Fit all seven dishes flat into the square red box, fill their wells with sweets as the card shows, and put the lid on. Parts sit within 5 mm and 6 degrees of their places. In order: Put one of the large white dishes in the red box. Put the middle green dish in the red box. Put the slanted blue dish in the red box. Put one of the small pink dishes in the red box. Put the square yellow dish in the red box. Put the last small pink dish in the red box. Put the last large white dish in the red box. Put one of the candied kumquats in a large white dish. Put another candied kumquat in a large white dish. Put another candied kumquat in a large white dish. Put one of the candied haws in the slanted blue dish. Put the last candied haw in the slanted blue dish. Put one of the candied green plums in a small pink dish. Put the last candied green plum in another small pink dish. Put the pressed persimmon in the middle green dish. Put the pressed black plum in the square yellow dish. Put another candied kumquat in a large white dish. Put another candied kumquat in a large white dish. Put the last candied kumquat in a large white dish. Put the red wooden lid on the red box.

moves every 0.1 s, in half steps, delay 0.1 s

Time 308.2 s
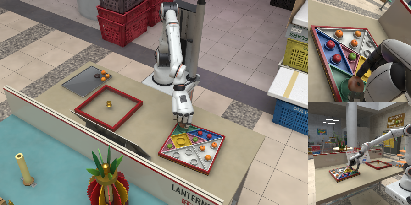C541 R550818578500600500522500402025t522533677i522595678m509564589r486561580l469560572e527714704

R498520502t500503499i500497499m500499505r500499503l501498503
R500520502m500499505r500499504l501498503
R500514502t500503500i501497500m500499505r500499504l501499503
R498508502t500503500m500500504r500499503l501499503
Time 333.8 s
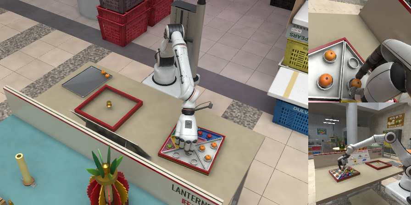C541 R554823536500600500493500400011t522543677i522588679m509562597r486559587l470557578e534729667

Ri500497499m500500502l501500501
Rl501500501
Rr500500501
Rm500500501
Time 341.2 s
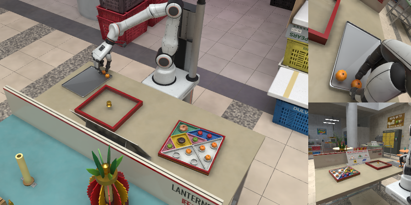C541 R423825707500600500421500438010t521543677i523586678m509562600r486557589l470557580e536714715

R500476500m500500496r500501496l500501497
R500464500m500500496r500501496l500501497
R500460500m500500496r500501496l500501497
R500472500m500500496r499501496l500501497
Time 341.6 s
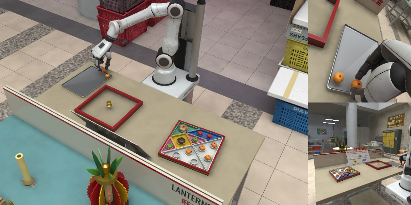C541 R423819707500600500421500438010t521543677i522586678m510562594r486558583l470558575e538714715

hold
Rm500501497r499502498l500501498
hold
R502498498
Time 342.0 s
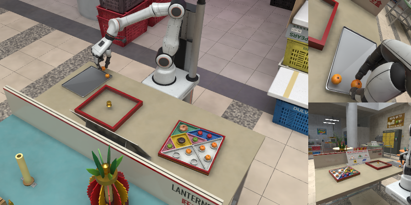C541 R423817707500600500421500438010t521543677i522586678m510563590r486559580l469559572e540715715

R506492486500498500500
R512488468500494500500
R523492440500488500500
R535498415500482500500
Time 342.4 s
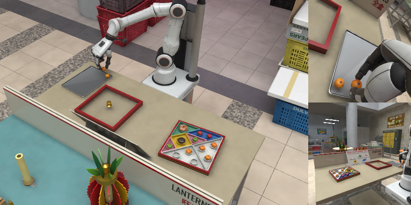C541 R425816702500600501423500436010t521543677i522586678m510563589r485560580l469559572e542715715

R544500397500480500500
R548498391498478500500
R552498387498476500500
R552498387496476500500
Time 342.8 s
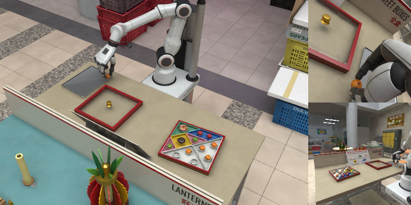C541 R434816680500600502434501425010t521543677i522586678m510563589r485560580l469559572e548716719

R556500385496476500500
R558500385496476498500
R558498389496478498500
R560498391496478498500
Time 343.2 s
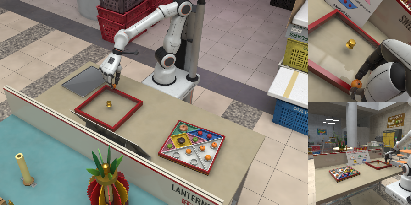C541 R447816656500600502448502414010t521543677i522586678m510563589r485560580l469559572e548717727

R564498389494476500500
R562500391494476500500
R564500393496476498500
R566500395496476498500
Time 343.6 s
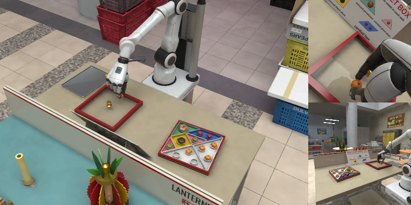C541 R461816632499600502464502407010t521543677i522586678m510563589r485560580l469559572e540716730

R568498395494476498500
R568498395494478498500
R570498397496478498500
R572498397496476498500
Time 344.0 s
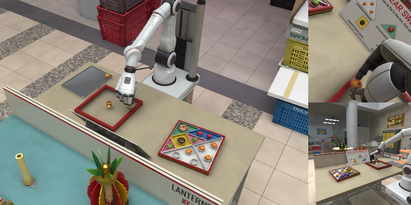C541 R476816609499600502481502402010t521543677i522586678m510563589r485560580l469559572e531714724

R574498397496476496500
R576498401496476496500
R577498403494476498500
R579498403494478498500
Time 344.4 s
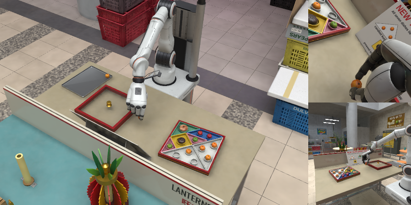C541 R492816587499600502499502400010t521543677i522586678m510563589r485560580l469559572e523714711

R581498405496478498500
R581498407496476498500
R581498407496476496500
R583498409496478496500
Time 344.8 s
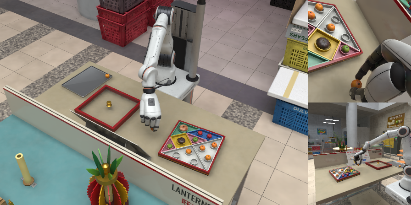C541 R510816566499600502517502401010t521543677i522586678m510563589r485560580l469559572e521716695

R583498409496478498500
R587498409496476498500
R587498413496476496500
R591498413496478496500
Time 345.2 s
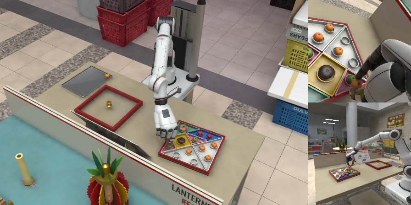C541 R529816546499600502534502406010t521543677i522586678m510563589r485560580l469559572e522723677

R589498415496478498500
R591498415496478498500
R583498423496480498500
R573500435496482496500
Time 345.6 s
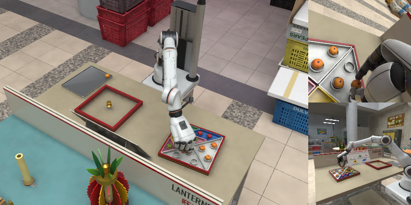C541 R549816528499600502549502413010t521543677i522586678m510563589r485560580l469559572e526736658

R555502451496486496500
R534504469496492498500
R516500486496496498500
hold
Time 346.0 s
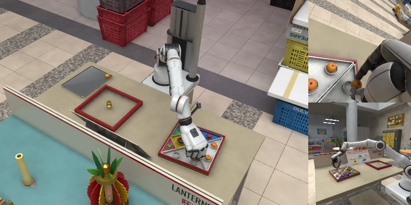C541 R560817519499600501557501418010t521543677i522586678m510563589r485560580l469559572e530748647

hold
hold
hold
hold
R498496502
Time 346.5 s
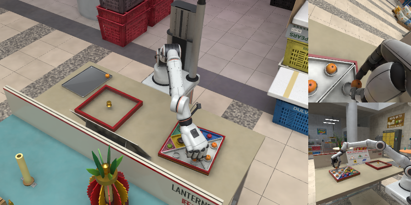C541 R560817519500600500557500418010t521543677i522586678m510563589r485560580l469559572e530749646

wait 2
R500496504
hold
R500496502
R500502504t502509498i501492498m499501500r500501499
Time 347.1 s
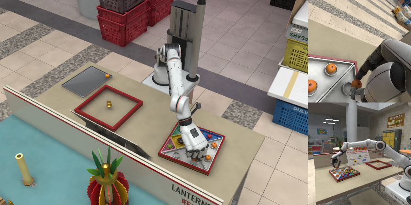C541 R560816519500600500557500418010t521543677i522586678m510563589r485560580l469559572e530748647

R502510510t502507499i501494499r500501500l500500501
R502516510t501506499i500495499m500500502r500500501l501499502
R500522506t500504499m500499504r500499503l501499503
R500522504i501495498m500499505r500499504l501499503
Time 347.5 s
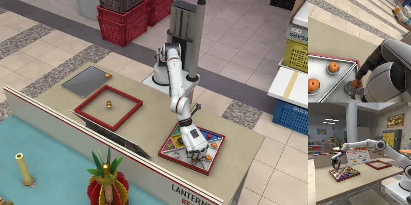C541 R560819520500600500557500418011t522543677i522587679m509563590r486560581l469559573e530747647

R500516504i501496499m500499505r500499504l501499503
R500506502t500504499m500500504r500499503l501499503
R498502502m500500504r500499503l501499503
R498502502t499503500i500496499
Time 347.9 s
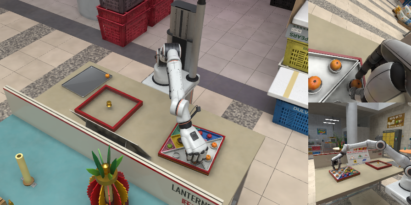C541 R560823520500600500557500418011t522543677i522587678m509562596r486559586l470557577e530748647

Rm500500502r500500502l500499502
Rm500500502
Rr500500501
Ri500497499l501500501
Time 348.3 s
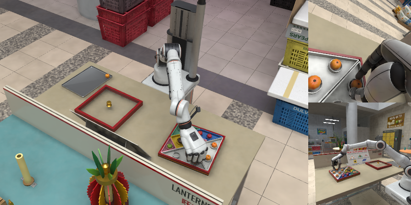C541 R560823520500600500557500418011t521543677i522587678m509562599r486558588l469556580e530748647

R500496504500502500500t500502500i500498500
R500496504500504500500t500501500i500501500m500500499l500500499
R500496502500504500500t500499500l500500499
Rt500498500i500501500
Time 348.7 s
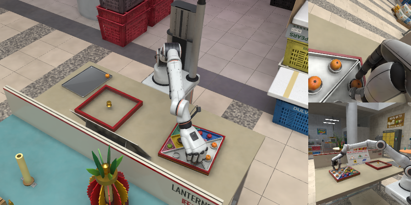C541 R560823520500600500555500417012t521542678i522588679m509562599r486558588l469556580e530747647

R500488502t500497500i500502500
R500474504t500497500i499504500
R494464508t500494499i499509499m500500503r500499502l500500502
R482468518t500493499i499510500r500500503
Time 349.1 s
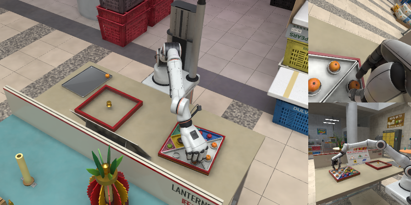C541 R560820520500600500555500416017t521539678i522591678m510562599r486558588l469556580e531747648

R465476539500504500500m499500503r500500503l501500502
R445488561500510500500m499500503r500500503l501500502
R427494577500516500500l501500502
R419498587502520500500m500500502r500499502l500500502
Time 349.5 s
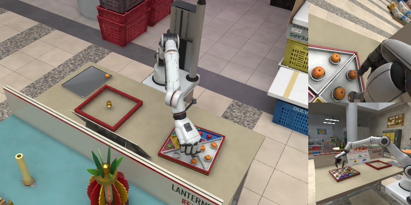C541 R551816529500600499551499414027t521533677i521600678m509562604r486558592l470556583e528738656

R417498593502520500500
R415496597502520502500m500500501
R415498597502518502500
R417498597504518502500
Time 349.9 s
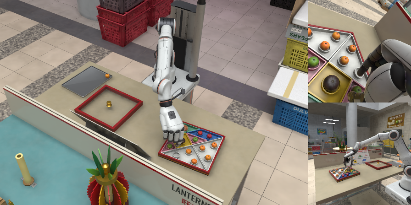C541 R533816549501600498536498407027t521532677i521600678m509562605r486557594l469556584e523724675

R418498599504520502500
R420498599504520502500
R422498599504518502500
R422498601504518502500
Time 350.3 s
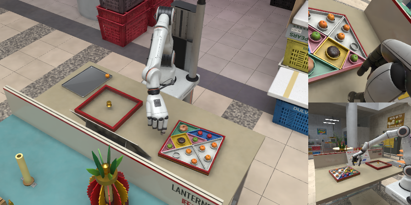C541 R515816570501600499522498403027t521532677i521600678m509562605r486557594l469556584e522717694

R420498603504518502500
R422498603504520502500
R426498601504518502500
R424500603504518502500
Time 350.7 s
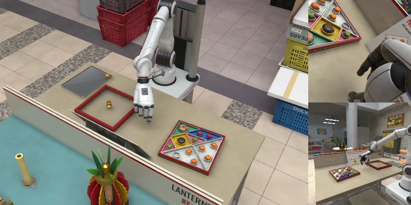C541 R498816592501600498508498400027t521532677i521600678m509562605r486557594l469556584e524714712

R426500601504518502500
R424498605504518500500
R426498605504518500500
R428500603504518502500
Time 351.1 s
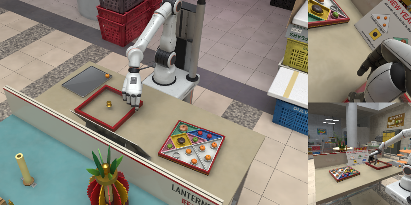C541 R481816614501600498494498400027t521532677i521600678m509562605r486557594l469556584e532714726

R430500605506518502500
R430500605506518502500
R430500605506518502500
R430500607504518500500
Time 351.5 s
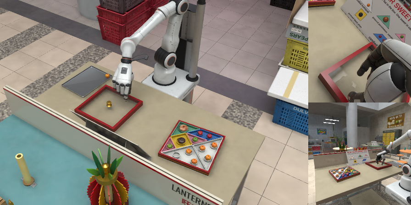C541 R466816637500600498480498402027t521532677i521600678m509562605r486557594l469556584e542716731

R432500607504516500500
R432498607506516502500
R432500607506518500500
R434500609506518500500
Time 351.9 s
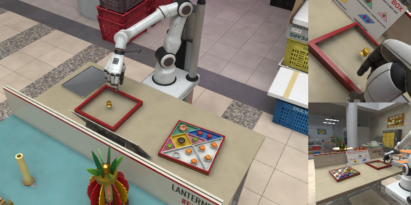C541 R452816660500600497467498406027t521532677i521600678m509562605r486557594l469556584e549717726

R432500611506518500500
R434498611506516500500
R438500607504516500500
R444500599504514500500
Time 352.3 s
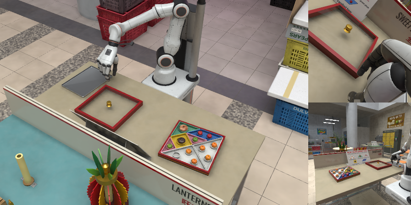C541 R438816683500600498455498411027t521532677i521600678m509562605r486557594l469556584e545716718

R455502579504512500500
R467508557506508500500
R480510530504504500500
R490506512
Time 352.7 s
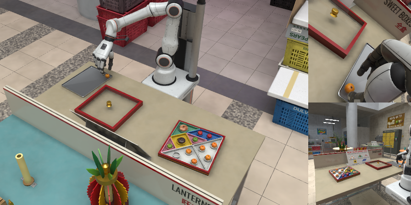C541 R429818698500600499448499414027t521532677i521600678m509562605r486557594l469556584e536714716

hold
hold
hold
hold
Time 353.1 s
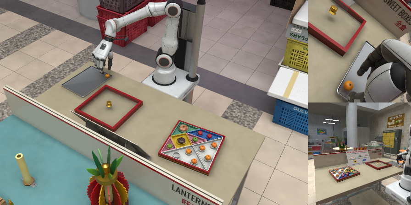C541 R428818699500600499448500415027t521532677i521600678m509562605r486557594l469556584e535714716

R500500500
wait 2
R510514494502502500500t500505500i500493500
R516528492
R514532494t500505500i500493499
R504526498t500504500i500493499
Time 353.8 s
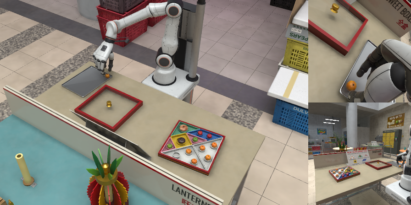C541 R430821698501600500447501415021t521536677i521595679m509562605r486557594l469556584e536714716

R500518500t500504500i500494500
R500512500t500504500
Rt500504500i500495500
Rt500504500i501494500
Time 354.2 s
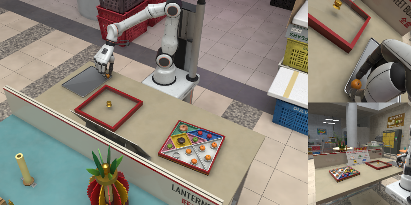C541 R431826698500600500447500415013t521541677i522589678m509562605r486557594l469556584e534714716

Rt500501500i500498500
Rt501505498i501495498m500500499r500500499
R500498500t501508498i501492497m500500496r500500496l501500496
R500494500t501511497i502490497m500500495l501501496
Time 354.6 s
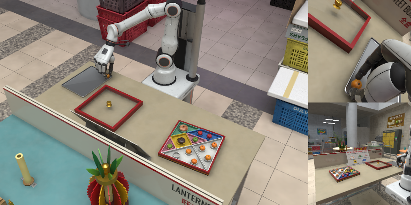C541 R431826698500600500447500415011t521542677i522586679m509562605r486557594l469556584e534714716

R500484500i501491497m500500495r500500496l501501496
R500476500m500500496r500500496l501501497
R500464500m500500496r500500496l501501497
R500460500m500500496r500501496l500501497
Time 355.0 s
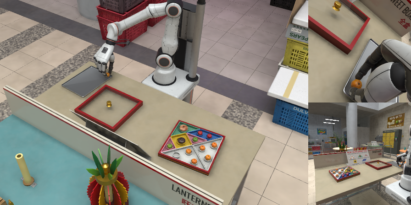C541 R431823698500600500447500415010t522543676i522586678m509562599r486557588l470557579e536714716

R500474500m500500496r500501496l500501497
R500492500m500500496r500501496l500501497
Rm500500496r499501496l500501497
Rm500500496r499501497l500501497
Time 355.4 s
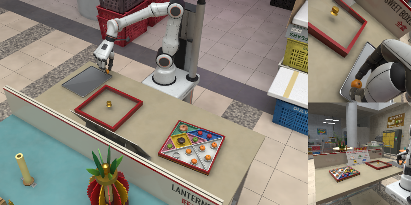C541 R431817698500600500447500415010t522543676i522586678m509563594r486558583l470558575e538714715

R502498496
R508492486500496500500m500501498r500502499l500500499
R516488470500492500500
R529490442500488500500
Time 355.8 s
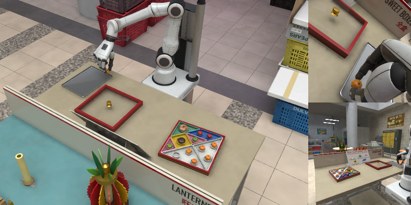C541 R431817697500600500448500414011t522543676i522586678m509563590r486559580l469559572e539714715

R545496419500484500500r499502499
R554498399500480500500
R560500391498478500500
R562500387498476500500
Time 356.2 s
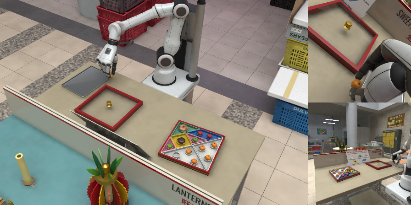C541 R440816681500600501458501409011t522543676i522586678m509564589r485561579l469559572e546716718

R564498389496476500500
R564498389496476500500
R564498389496476500500
R562498389494476498500
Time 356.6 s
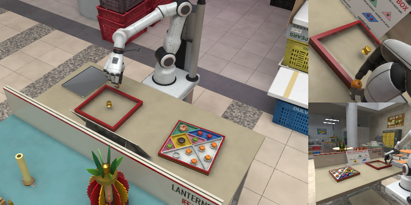C541 R454816656499600503476502403011t522543676i522586678m509564589r485561579l469559572e547716726

R564500387494476498500
R566500389496476498500
R568498389496476498500
R568498391494476498500
